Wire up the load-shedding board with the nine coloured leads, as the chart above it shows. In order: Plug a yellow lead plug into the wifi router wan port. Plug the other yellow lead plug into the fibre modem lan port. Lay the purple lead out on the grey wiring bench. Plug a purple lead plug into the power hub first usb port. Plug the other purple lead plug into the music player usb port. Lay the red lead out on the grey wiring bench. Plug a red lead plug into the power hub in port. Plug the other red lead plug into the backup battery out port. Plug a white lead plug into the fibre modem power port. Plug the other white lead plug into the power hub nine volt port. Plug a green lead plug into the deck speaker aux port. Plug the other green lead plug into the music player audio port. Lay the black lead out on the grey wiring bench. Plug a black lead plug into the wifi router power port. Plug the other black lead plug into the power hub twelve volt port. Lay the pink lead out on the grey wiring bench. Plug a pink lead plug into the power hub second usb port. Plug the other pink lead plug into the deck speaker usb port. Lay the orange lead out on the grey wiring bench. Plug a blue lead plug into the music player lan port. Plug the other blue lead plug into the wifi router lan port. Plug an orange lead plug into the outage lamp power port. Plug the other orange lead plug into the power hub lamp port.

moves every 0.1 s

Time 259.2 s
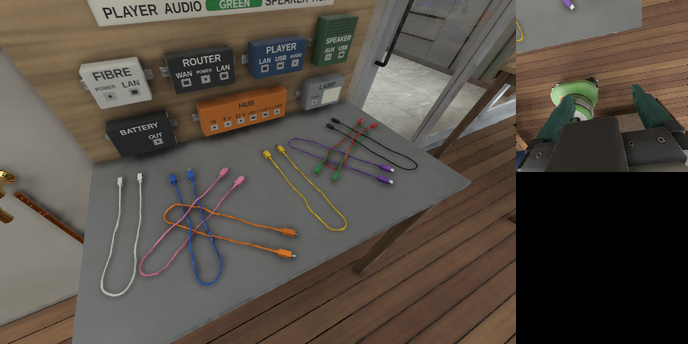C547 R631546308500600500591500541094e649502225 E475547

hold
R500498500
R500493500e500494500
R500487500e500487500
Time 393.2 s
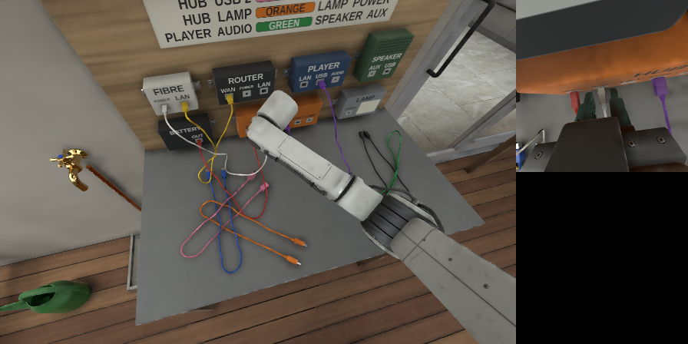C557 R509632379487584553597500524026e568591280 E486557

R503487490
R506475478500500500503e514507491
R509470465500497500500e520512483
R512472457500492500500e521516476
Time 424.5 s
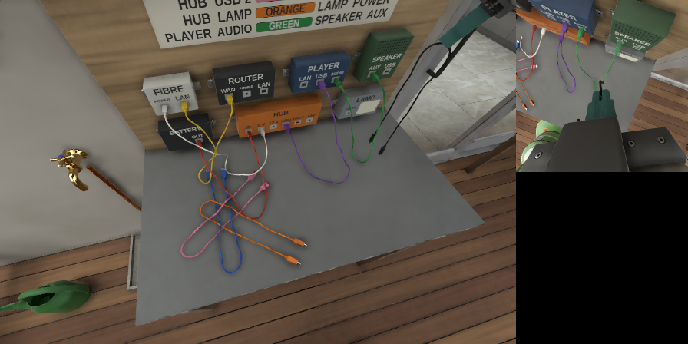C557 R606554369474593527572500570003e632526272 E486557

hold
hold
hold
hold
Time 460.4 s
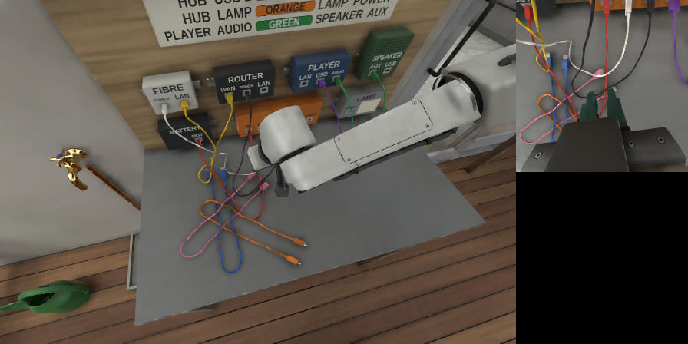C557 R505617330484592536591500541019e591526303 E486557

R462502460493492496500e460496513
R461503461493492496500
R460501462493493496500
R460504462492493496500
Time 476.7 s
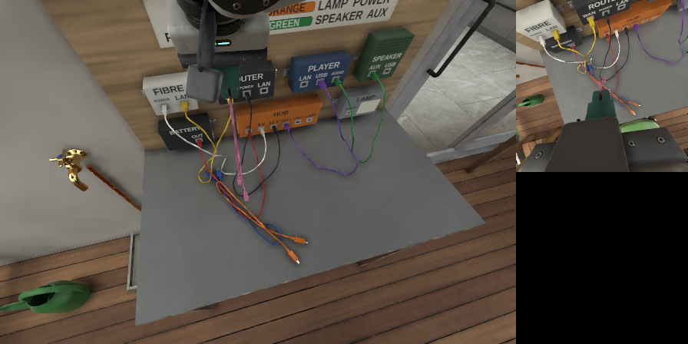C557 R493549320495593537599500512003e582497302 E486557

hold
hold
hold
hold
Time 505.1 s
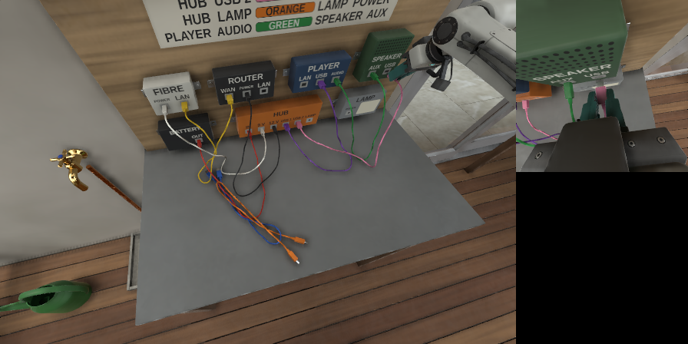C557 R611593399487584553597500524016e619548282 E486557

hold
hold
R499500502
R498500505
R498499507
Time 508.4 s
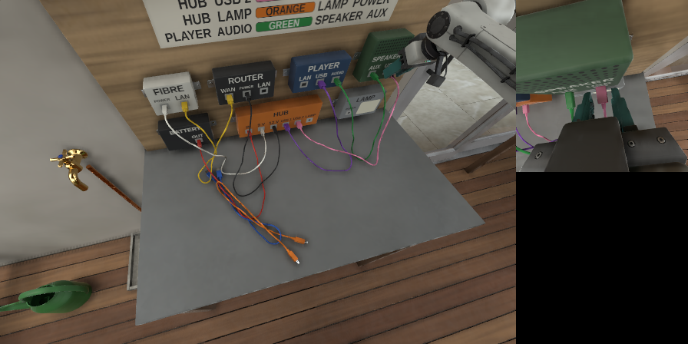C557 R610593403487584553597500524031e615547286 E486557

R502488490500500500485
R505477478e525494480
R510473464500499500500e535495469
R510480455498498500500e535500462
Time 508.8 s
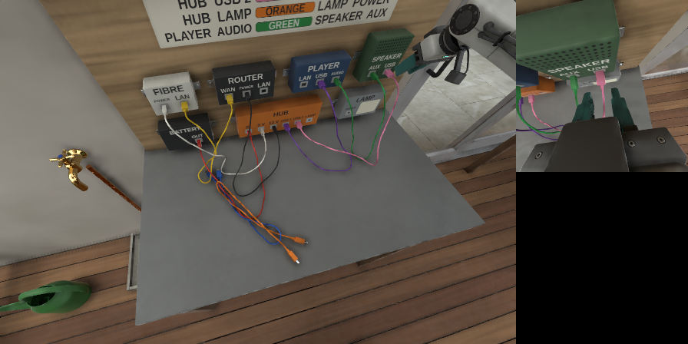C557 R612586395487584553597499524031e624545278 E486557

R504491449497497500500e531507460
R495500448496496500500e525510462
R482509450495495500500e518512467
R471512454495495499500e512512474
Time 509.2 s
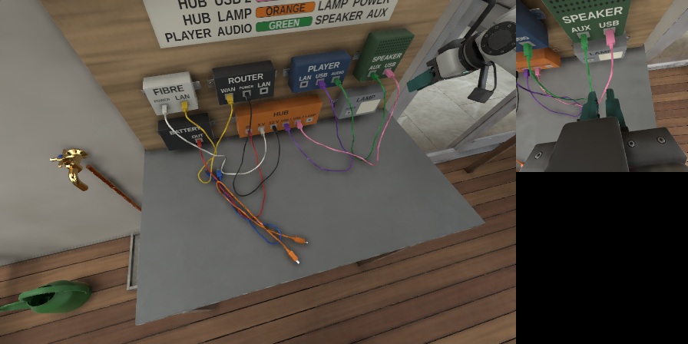C557 R610585374486586549596500529016e635549263 E486557

R464514457495494499500e508512479
R462515460495494499500e505511484
R460515461494494498500e502509490
R458515462494493498500e500508494
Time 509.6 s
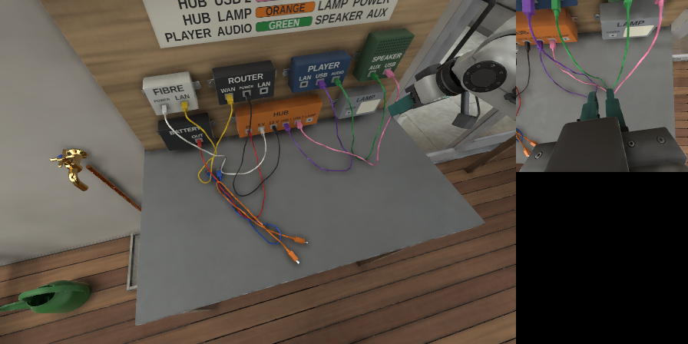C557 R592591355484590541593499538016e637554255 E486557

R458515463494493498500e499508496
R458515463494493498500e497507500
R458515464494493498500e496507502
R458514465494493498500
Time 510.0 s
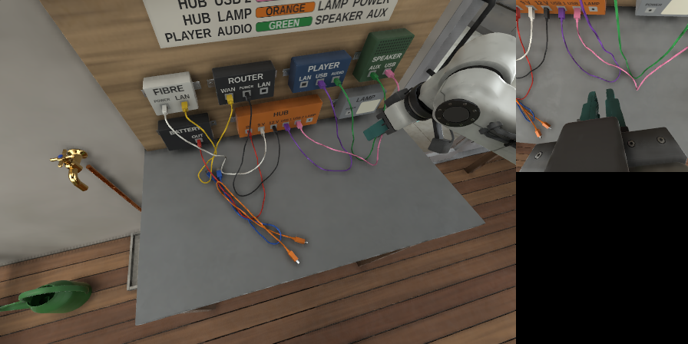C557 R575598340484593532588500547016e636557254 E486557

R458514466494493497500
R457515466494493497500
R457515466494493497500e488506516
R457515467494493497500e487505518
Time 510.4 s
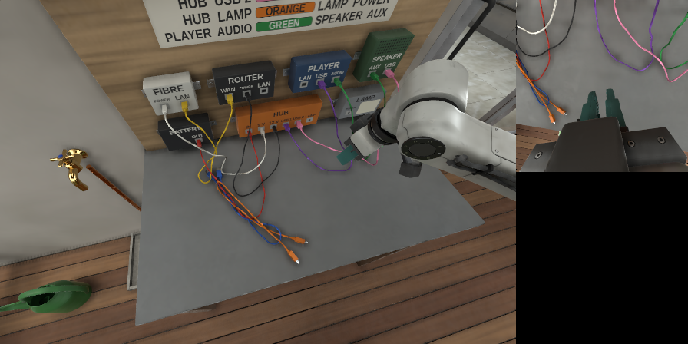C557 R557604326485596522583500555016e632561259 E486557

R458515467495493496500
R458516467495493496500
R459517467495494497500
R459517467496494497500
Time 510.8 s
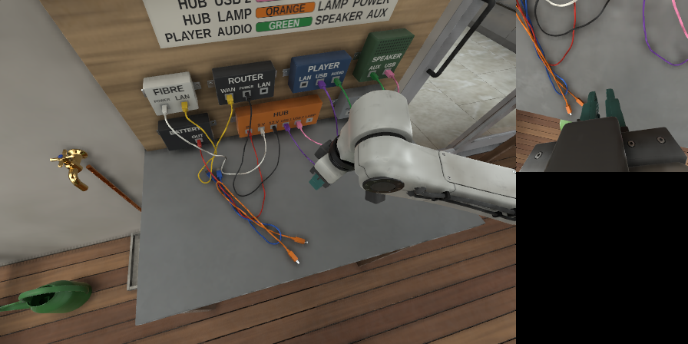C557 R539611313489598514578500563016e624565268 E486557

R459518468496494497500
R459519468496494497500e470512523
R460521469496495497500
R461523469497495497500
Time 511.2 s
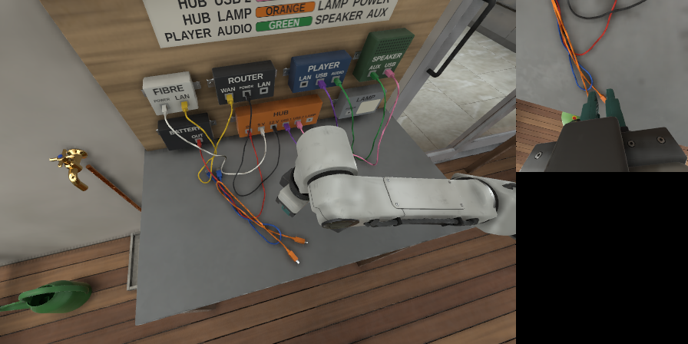C557 R524618301492599509573500568016e612570277 E486557

R464525471497496497500
R469526475497496498500
R478526482498497499500
R486523489
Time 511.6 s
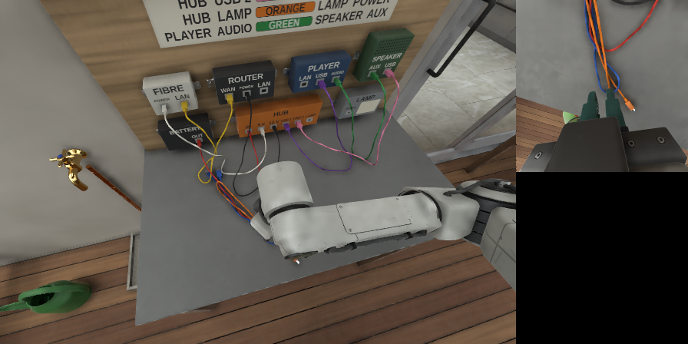C557 R510630290495600505569500572016e599578280 E486557

R494514495
hold
hold
hold
R500510500
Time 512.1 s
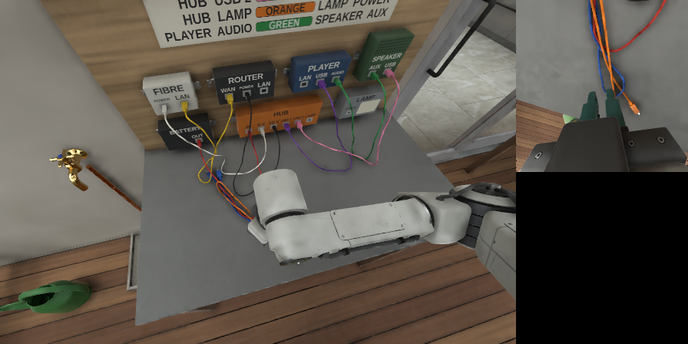C557 R509633290495600505569500572016e598580280 E486557

R500520500
R500526500
R500526500e499505496
R501524500
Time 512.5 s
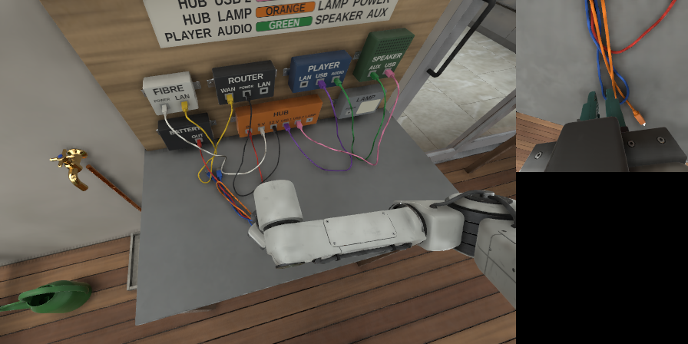C557 R509642290495600505569500572016e597583277 E486557

R501518500
R500510500
hold
hold
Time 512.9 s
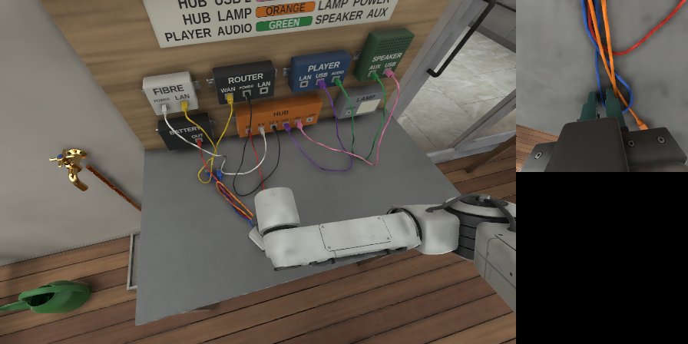C557 R509647290495600505569500572016e597584276 E486557

R500500499500500500484
hold
hold
hold
hold
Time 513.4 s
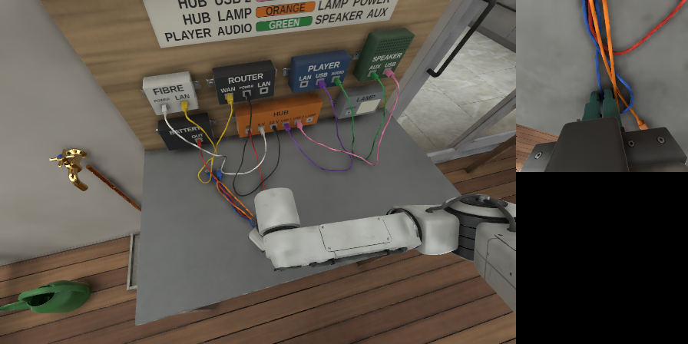C557 R509647290495600505569500572009e597584276 E486557

hold
hold
hold
R500497500
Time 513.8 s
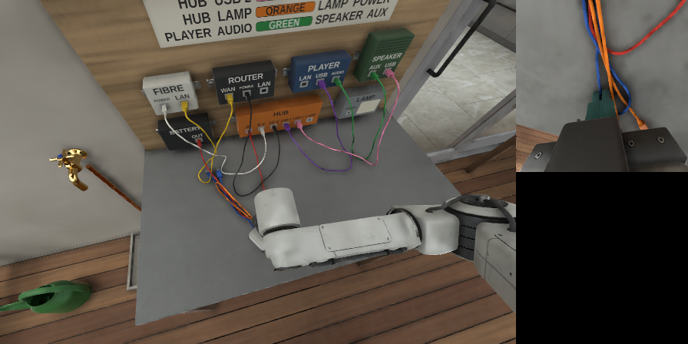C557 R509647290495600505569500572003e597584276 E486557

R500484501
R499468502
R497455505
R495449507
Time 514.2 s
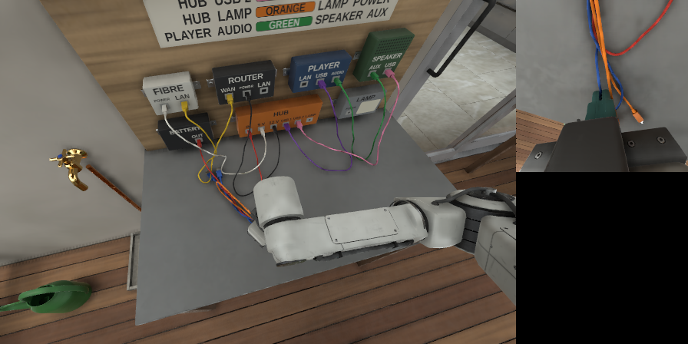C557 R509636291494600505569500572003e597581279 E486557

R492446509e490480522
R491447511e490468529
R489448514501500501500e491459531
R488448516502501502500e493453530
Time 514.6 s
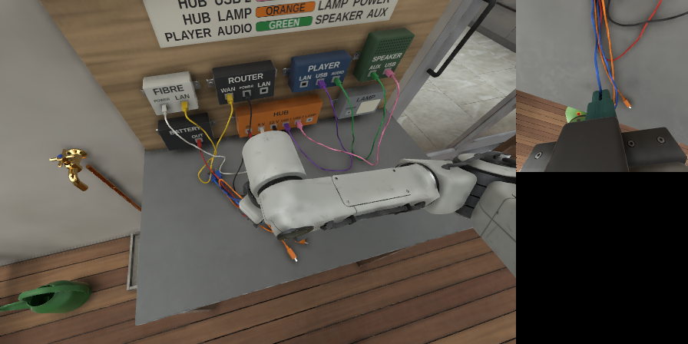C557 R506616295495600505569500572003e594568290 E486557

R486448518503501503500e493451527
R485449519504501504500e492461520
R484450520504501505500e490469515
R484451521504501505500
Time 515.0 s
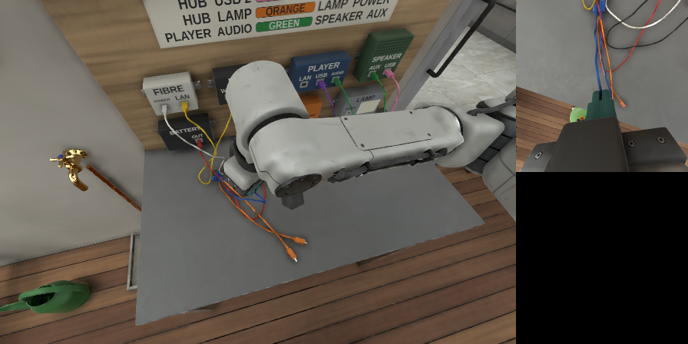C557 R499592303489599511570500571003e590552299 E486557

R483452523504501505500
R481453524505501505500
R480454526505502504500
R479455527505502504500e483472510
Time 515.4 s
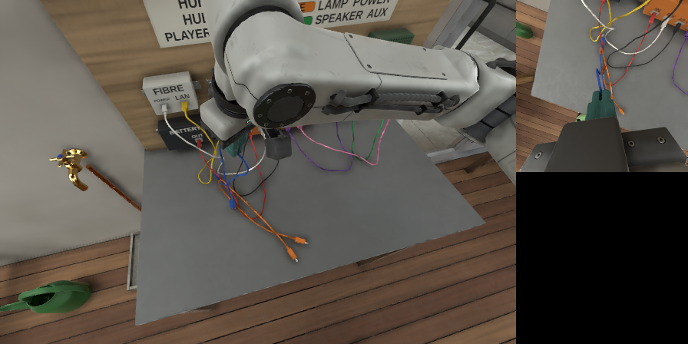C557 R491572313483597518572500570003e584541304 E486557

R479455527505501505500e484472508
R480454526505501505500e486474506
R484452522504501504500e486473505
R488452516504501503500e489470504
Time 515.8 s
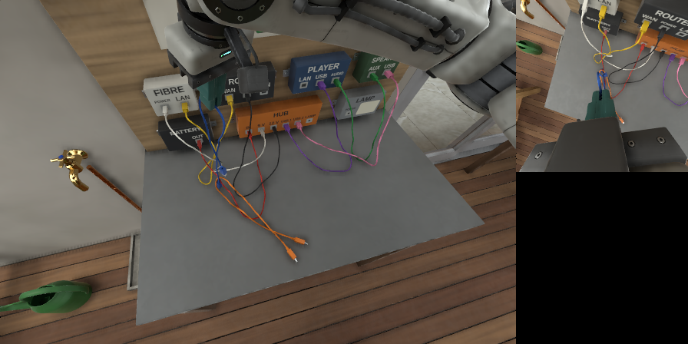C557 R483553324477594524573500569003e577529307 E486557

R492457510503501503500e498461500
R496464505502501502500e502462498
R499479502
R500492500501500501500
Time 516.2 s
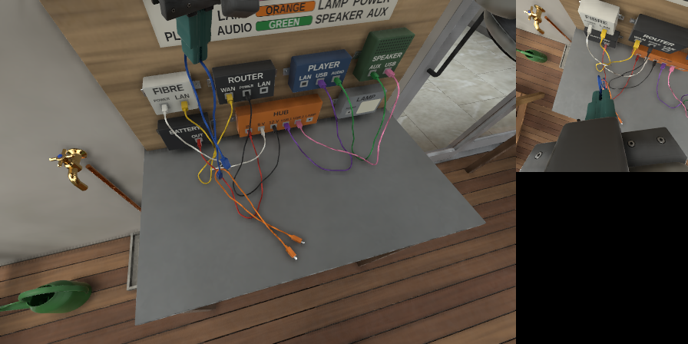C557 R481538327475593527573500568003e576515307 E486557

hold
R500500500500500500500
hold
hold
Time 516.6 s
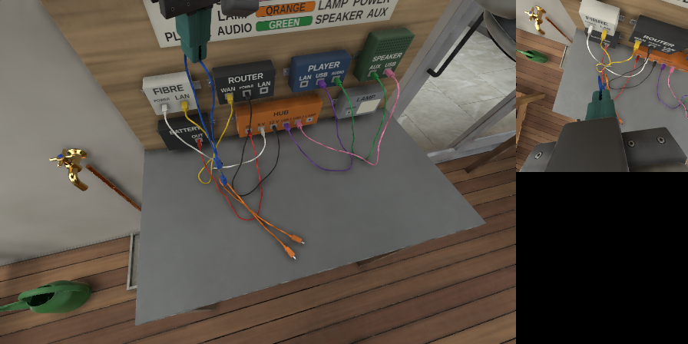C557 R481538327475593527573500568003e576515307 E486557

hold
hold
hold
hold
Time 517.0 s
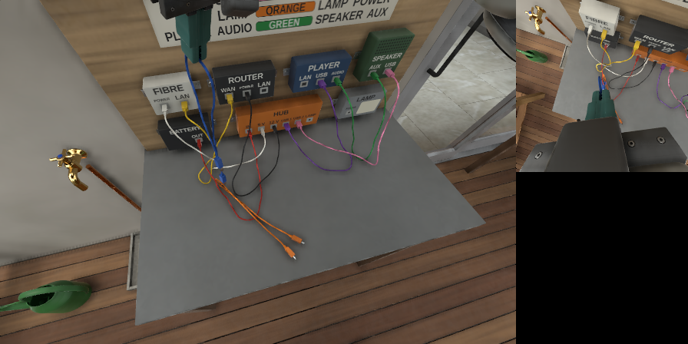C557 R481538327475593527573500568003e576515307 E486557

hold
hold
hold
hold
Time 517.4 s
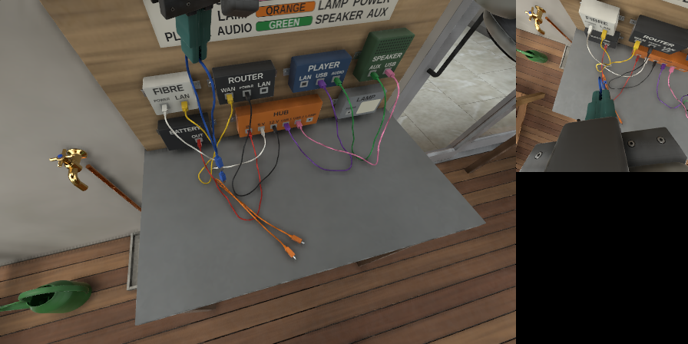C557 R481538327475593527573500568003e576515307 E486557

hold
hold
hold
hold
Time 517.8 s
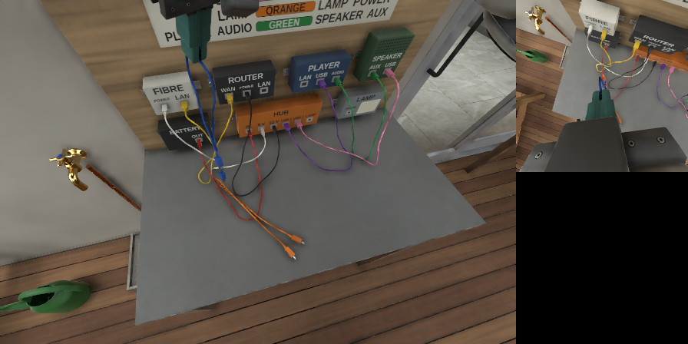C557 R481538327475593527573500568003e576515307 E486557

hold
hold
hold
hold
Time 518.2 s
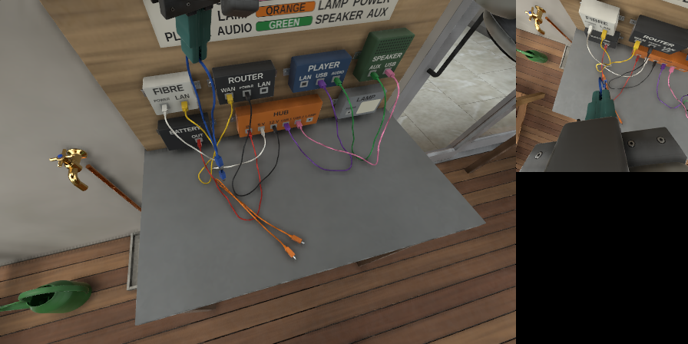C557 R481538327475593527573500568003e576515307 E486557

hold
hold
hold
R503498499
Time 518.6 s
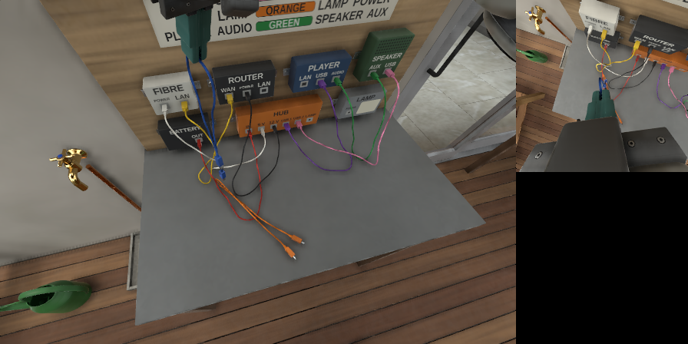C557 R481538327475593527573500568003e576515307 E486557

R506496498
R510492497500501500500
R513490496500502500500
R519489494500502500500
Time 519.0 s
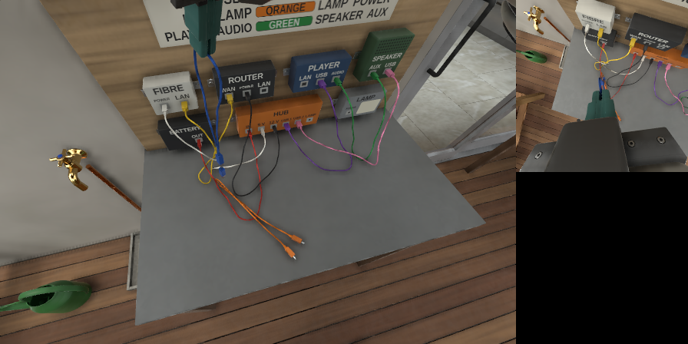C557 R486535325475593528575500567003e579514306 E486557

R524489493500502500500e521494494
R530489492500502500500e532482488
R536488490500503500500e538479484
R542489487500504500500e541488482
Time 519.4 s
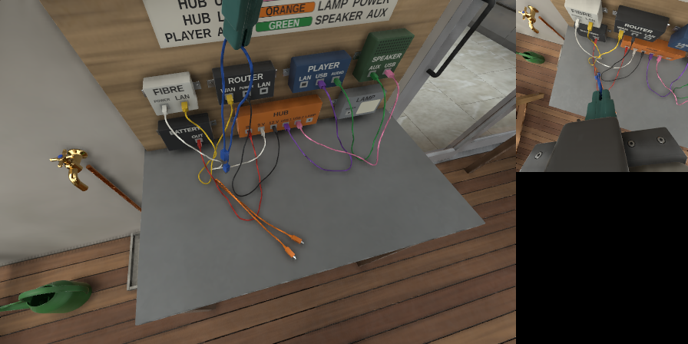C557 R499531322476592529577500564003e591509302 E486557

R545491486499504500500e541497481
R547495486499504499500e541500479
R548499487499504499500e545492471
R546507488499505500500e546497468
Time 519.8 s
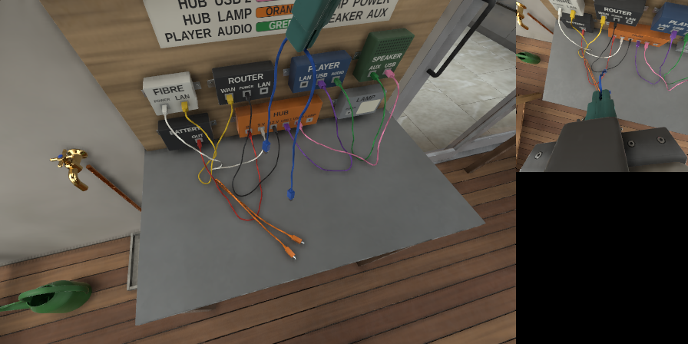C557 R516529317478593530580500560003e609507292 E486557

R544515489500505500500e540510471
R542521492499504499500e536521474
R542524495499504499500e533525473
R541528498499505499500e532527471
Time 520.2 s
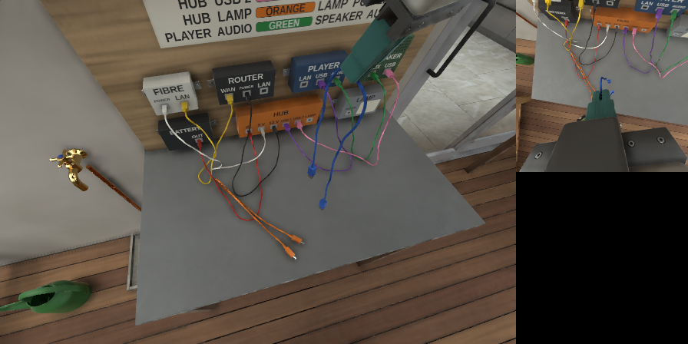C557 R535537313480593531584500554003e625514280 E486557

R541531500499505499500
R540533503498505499500
R540535506498505498500
R541536509497505498500
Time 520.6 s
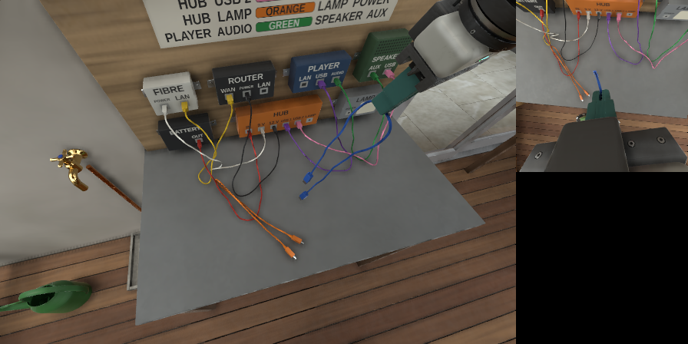C557 R554553315484594529588500547003e636528267 E486557

R543536511497505498500
R547535512497505498500e515527467
R549534512497505498500e513524467
R549535512497505498500e510523469
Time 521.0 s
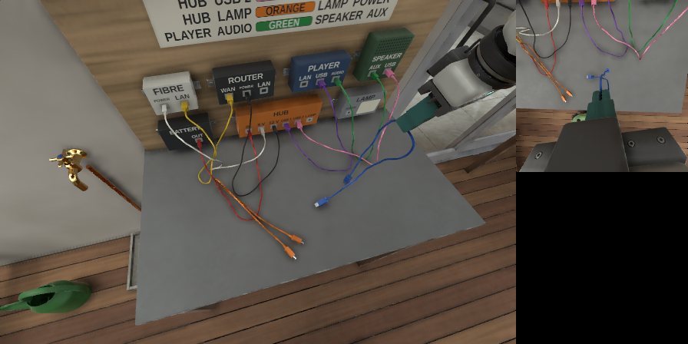C557 R571566319487596526591501542003e642540254 E486557

R548537512497505498500e506522473
R546539512497505498500e504520476
R545541511497505498500e501519481
R543543511496504498500e500518484
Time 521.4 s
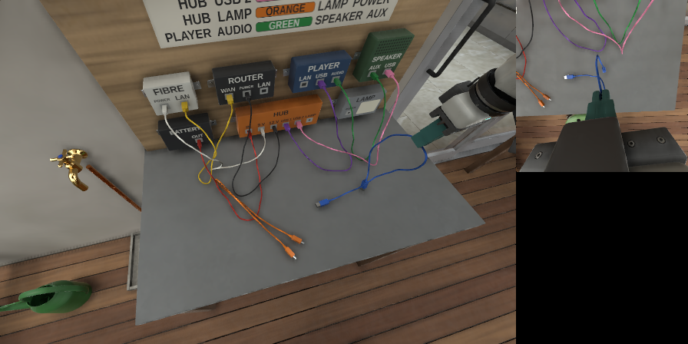C557 R593585324492597521594500534003e644549243 E486557

R541545510496504498500e498518488
R537549509497505498500e497519489
R533551509497505498500e495520493
R529553508497504498500e490527497
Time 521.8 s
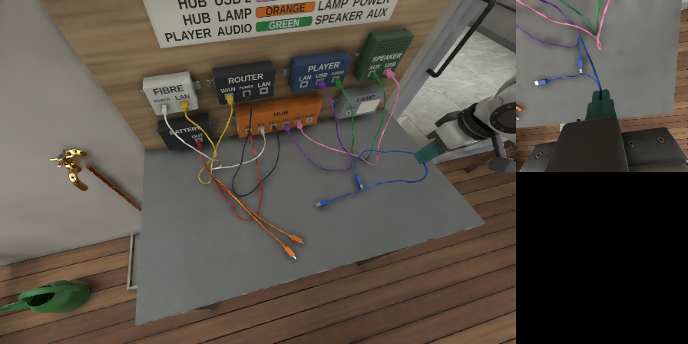C557 R608606328495599516596500529003e642557239 E486557

R525554507497503499500
R522552506498502499500
R519548505498502499500
R515544504498502499500
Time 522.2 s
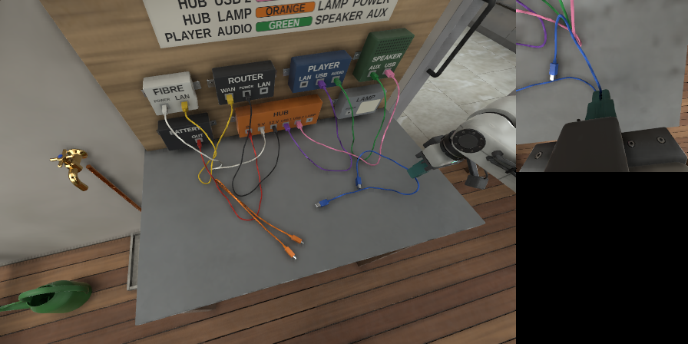C557 R617628330496599512597501525003e638567238 E486557

R512539504e492512505
R509534503499501499500e493509505
R506529502499501499500e494508505
R503524501
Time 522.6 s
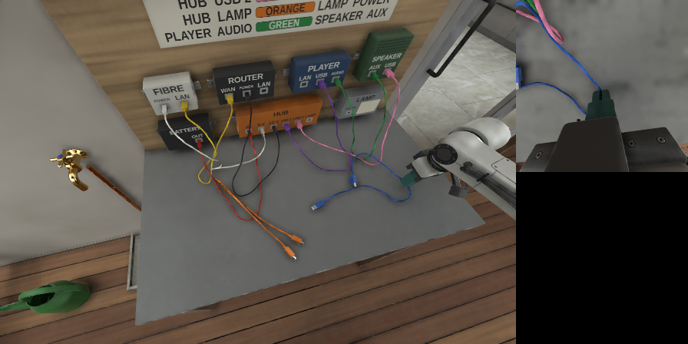C557 R621642331497599510597500524003e635572240 E486557

R502518501
R501512501500500500500
R501508500499500500515
R500504500
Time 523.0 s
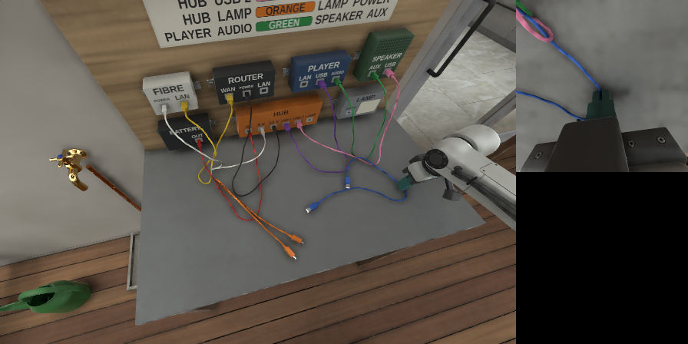C557 R622646331497599510597500524003e633574241 E486557

hold
hold
hold
hold
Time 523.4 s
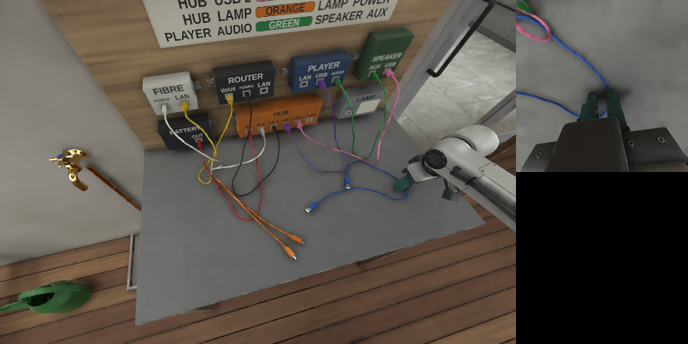C557 R621647331497599510597500524018e633574241 E486557

R500498500500500500522
R500493500
R500489500
R500492500
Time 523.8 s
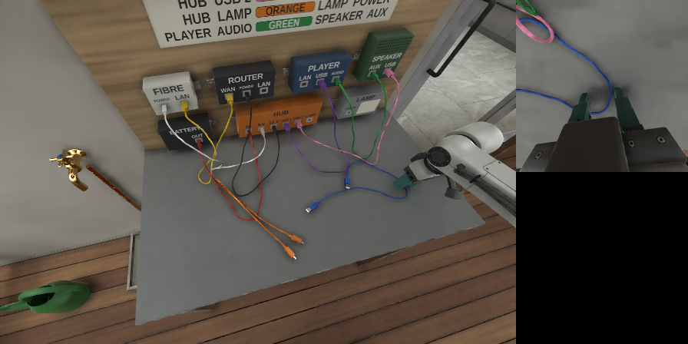C557 R622644331497599510597500524040e633573241 E486557

R500497500
hold
hold
R500491500500500500505
R500481500
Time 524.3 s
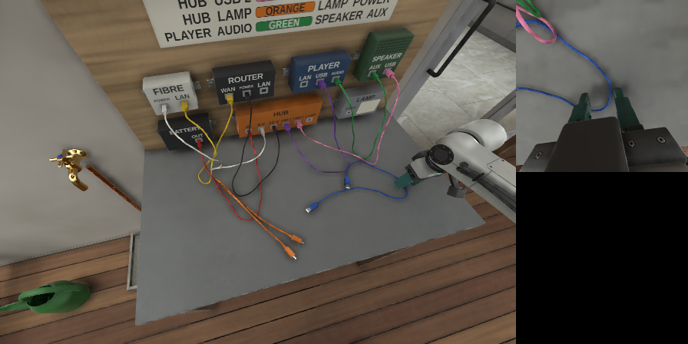C557 R621641331497599510597500524040e634573241 E486557

R500472500
R500470500e509485499
R500479500
hold
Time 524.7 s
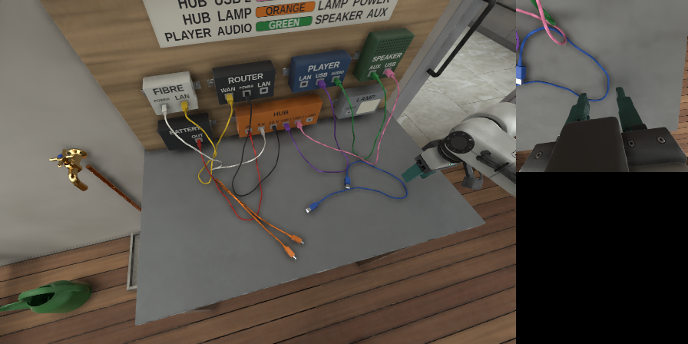C557 R622632331498599510597500524045e637568241 E486557

hold
hold
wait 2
R484495501500500500487
R469490503501499500500
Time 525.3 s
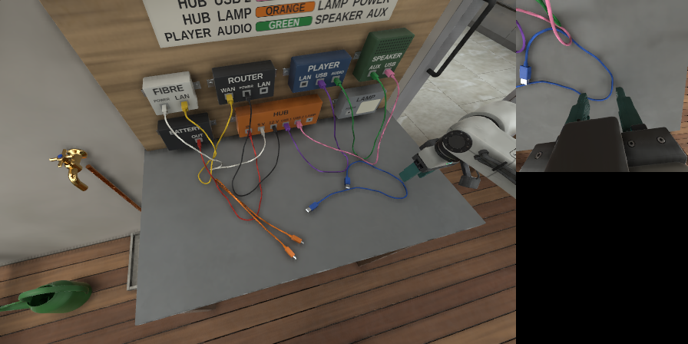C557 R617630332497599510597500524045e636568242 E486557

R462489504501494500500
R465491504502489500500
R473493503503482501500
R482495502503476502500e503492502
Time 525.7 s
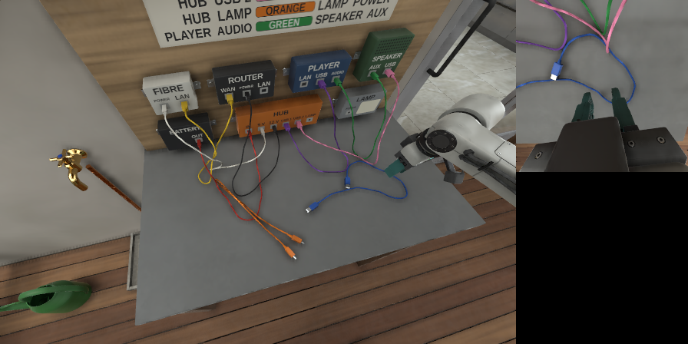C557 R605627333495599512592499539032e635568245 E486557

R488497502504473503500e505490500
R489498502504473503500
R490498501503473503500
R491497501503473504500
